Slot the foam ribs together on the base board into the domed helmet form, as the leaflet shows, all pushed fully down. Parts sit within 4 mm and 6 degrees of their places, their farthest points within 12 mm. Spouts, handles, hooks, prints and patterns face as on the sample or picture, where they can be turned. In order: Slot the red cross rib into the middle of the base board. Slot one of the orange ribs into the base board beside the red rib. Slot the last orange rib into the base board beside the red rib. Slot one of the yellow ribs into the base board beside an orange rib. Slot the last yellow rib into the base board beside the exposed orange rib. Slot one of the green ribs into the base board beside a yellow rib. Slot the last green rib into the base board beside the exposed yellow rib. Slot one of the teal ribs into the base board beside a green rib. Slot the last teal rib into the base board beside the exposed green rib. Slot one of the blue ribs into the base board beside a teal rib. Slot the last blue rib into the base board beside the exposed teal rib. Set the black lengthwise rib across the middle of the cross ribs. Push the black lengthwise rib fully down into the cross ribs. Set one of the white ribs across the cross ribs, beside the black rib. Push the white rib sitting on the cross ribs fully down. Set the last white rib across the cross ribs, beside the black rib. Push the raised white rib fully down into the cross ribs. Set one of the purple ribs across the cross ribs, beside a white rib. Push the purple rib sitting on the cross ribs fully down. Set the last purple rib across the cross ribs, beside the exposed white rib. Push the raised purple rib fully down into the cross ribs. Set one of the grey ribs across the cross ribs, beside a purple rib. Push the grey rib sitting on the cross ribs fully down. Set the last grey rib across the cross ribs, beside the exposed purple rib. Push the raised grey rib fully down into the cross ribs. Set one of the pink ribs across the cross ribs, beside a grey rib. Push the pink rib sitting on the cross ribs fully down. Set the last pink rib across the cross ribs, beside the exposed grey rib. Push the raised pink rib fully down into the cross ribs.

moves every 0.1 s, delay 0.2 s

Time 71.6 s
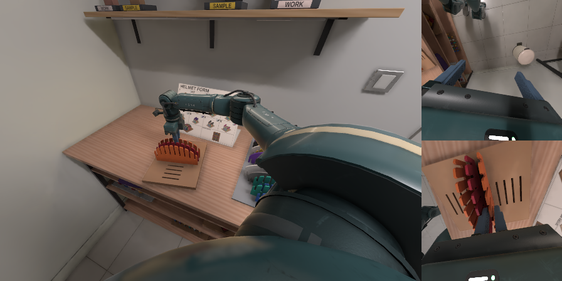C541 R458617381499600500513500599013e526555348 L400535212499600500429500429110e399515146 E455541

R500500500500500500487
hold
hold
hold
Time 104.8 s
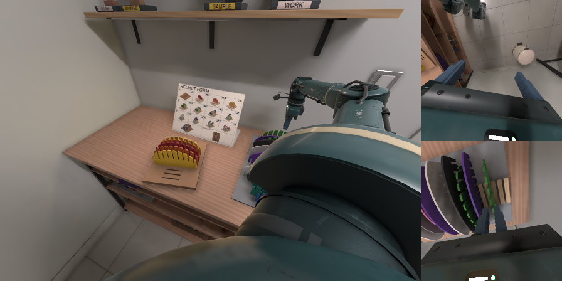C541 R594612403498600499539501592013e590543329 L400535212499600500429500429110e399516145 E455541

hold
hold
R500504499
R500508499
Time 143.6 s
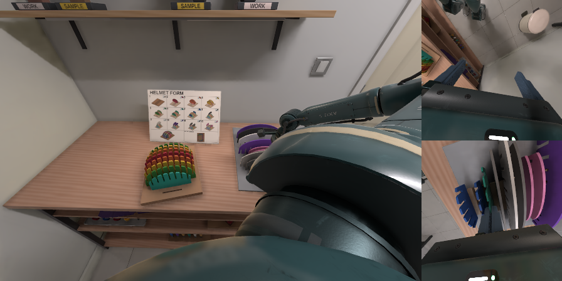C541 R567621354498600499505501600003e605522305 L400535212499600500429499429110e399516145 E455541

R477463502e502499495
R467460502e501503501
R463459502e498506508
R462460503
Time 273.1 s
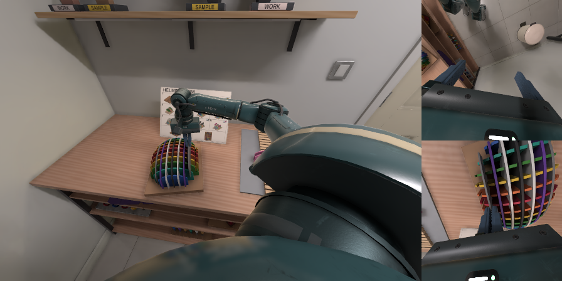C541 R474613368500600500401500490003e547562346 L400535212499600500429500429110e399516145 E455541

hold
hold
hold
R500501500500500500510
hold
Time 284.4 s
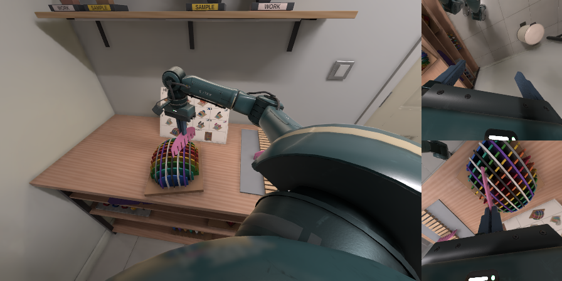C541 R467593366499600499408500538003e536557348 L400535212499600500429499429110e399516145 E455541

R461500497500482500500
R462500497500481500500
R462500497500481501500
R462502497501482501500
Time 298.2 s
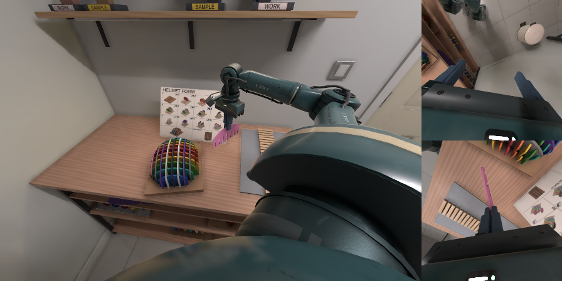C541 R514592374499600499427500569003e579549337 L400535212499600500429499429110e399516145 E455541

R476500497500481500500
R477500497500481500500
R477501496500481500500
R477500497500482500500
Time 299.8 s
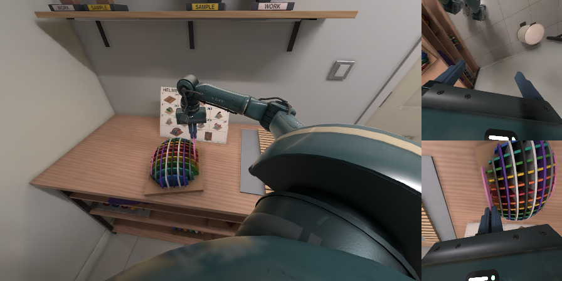C541 R481601369499600500401499489003e552561345 L400535212499600500429499429110e399516145 E455541

hold
hold
hold
R499504500
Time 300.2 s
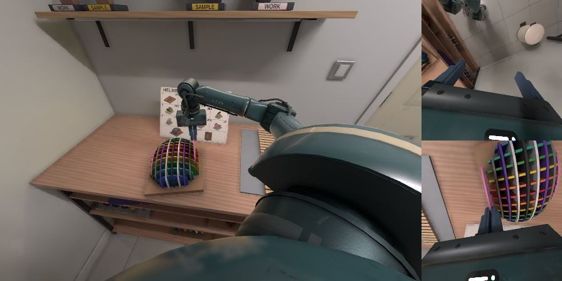C541 R481602369499600500401499489003e552561345 L400535212499600500429499429110e399516145 E455541

R499508499
R499510499
R499510499
R499512499
R500514500
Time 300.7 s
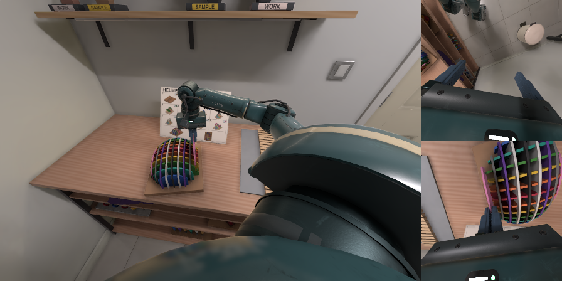C541 R480605369499600500401499489003e552563345 L400535212499600500429499429110e399516145 E455541

R501519500
R501524500
R501523500
R501518499
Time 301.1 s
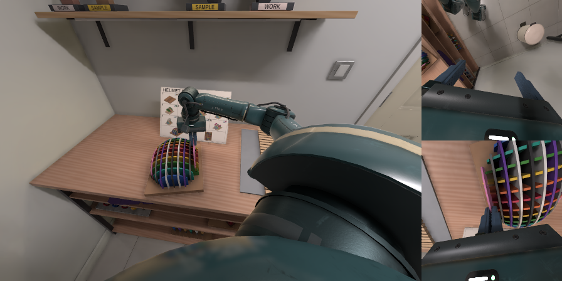C541 R480612369499600500401499489003e552565345 L400535212499600500429500429110e399516145 E455541

R500510499
hold
hold
hold
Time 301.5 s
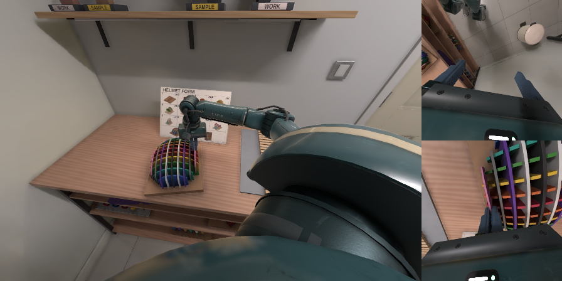C541 R480617369499600500401499489003e552566344 L400535212499600500429499429110e399516145 E455541

R500501500499500500510
hold
hold
hold
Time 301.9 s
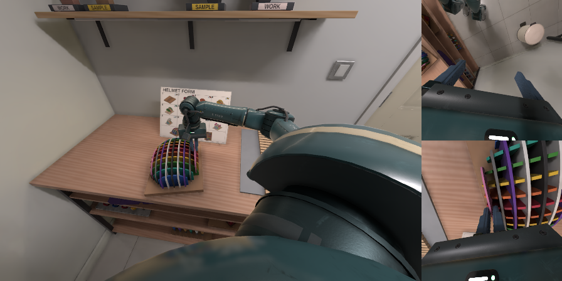C541 R480618369499600499401499489013e552566344 L400535212499600500429500429110e399516145 E455541

R500493500
R499481500
R503478500
R510487501
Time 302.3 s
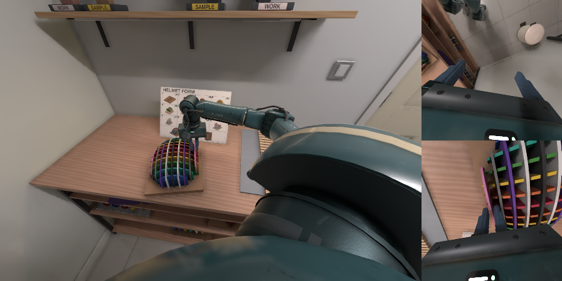C541 R480614369499600499401499489013e552565344 L400535212499600500429499429110e399516145 E455541

R512498502500500499500
R507506501
R502512500
R501515500
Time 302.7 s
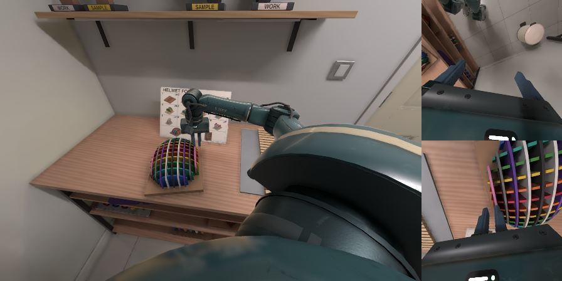C541 R484612369500600499401500489013e555564344 L400535212499600500429499429110e399516145 E455541

R502516500
R502518499
R501519499
R500518499
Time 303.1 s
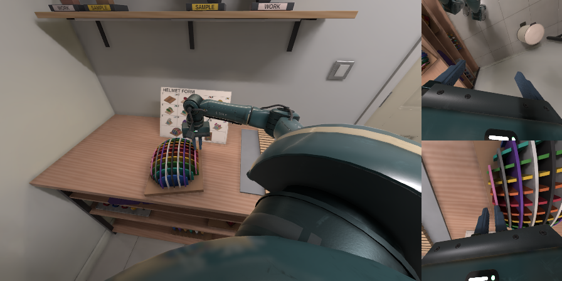C541 R484618369500600499401500489013e556565344 L400535212499600500429500429110e399516145 E455541

R501514499
R501507500
hold
hold
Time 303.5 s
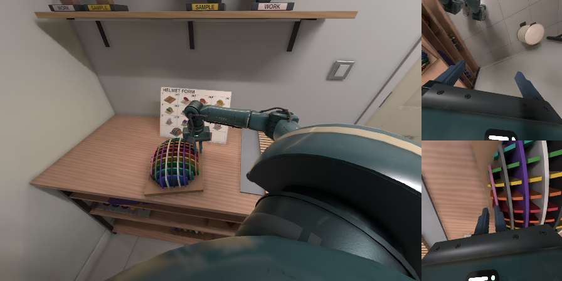C541 R484622369499600499401499490013e556567343 L400535212499600500429500429110e399516145 E455541

hold
R500497500
R500489500
R499475500
R498465500500500500527
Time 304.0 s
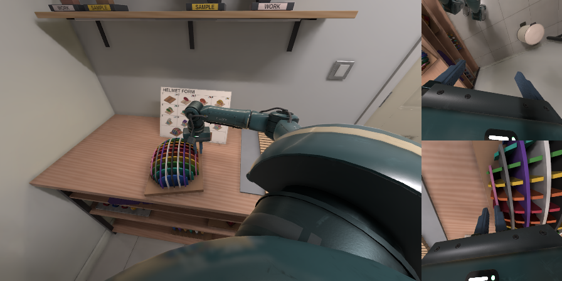C541 R484622369500600499401500489013e556566343 L400535212499600500429500429110e399516145 E455541

R493461500
R487463500
R478467499500500500500
R471471499
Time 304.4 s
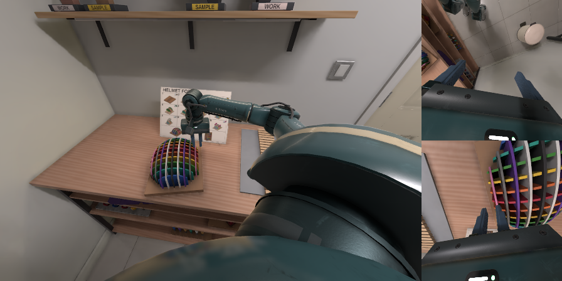C541 R483607369500600500401500489028e553562345 L400535212499600500429499429110e399516145 E455541

R467475500
R466477500e466483506
R466478499e469477505
R468479500e469479503
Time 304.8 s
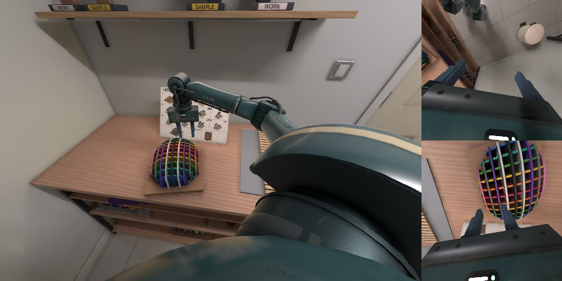C541 R471595369500600499401500489040e539558348 L400535212499600500429499429110e399516145 E455541

R474484500e475487500
R481488500e481487500
R488493500e489489500
R494496500500500501500e497494500
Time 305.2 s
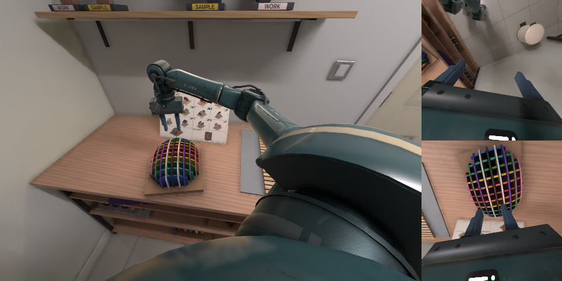C541 R458587368500600500401500489040e528551348 L400535212499600500429499429110e399516145 E455541

R498498500e500498500
Re501500500
hold
hold
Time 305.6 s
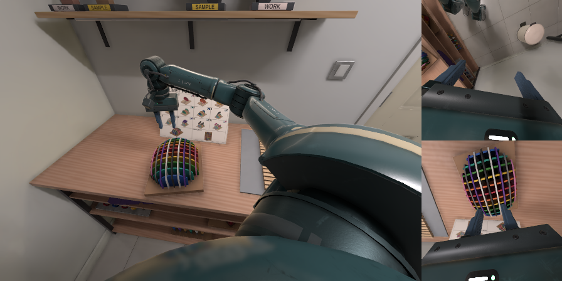C541 R456586368500600500401500489040e527549348 L400535212499600500429499429110e399516145 E455541

hold
hold
hold
hold
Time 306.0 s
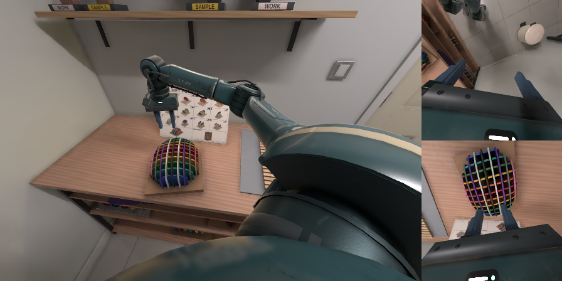C541 R456585368500600500401500489040e527549348 L400535212499600500429500429110e399516145 E455541

hold
hold
hold
hold
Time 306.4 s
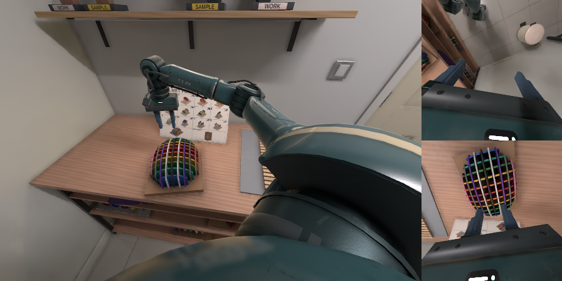C541 R456586368500600500401500489040e527549348 L400535212499600500429499429110e399516145 E455541

hold
hold
hold
hold
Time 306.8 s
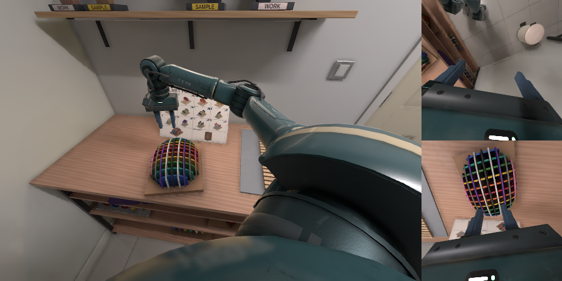C541 R456586368500600500401500489040e527549348 L400535212499600500429499429110e399516145 E455541

done
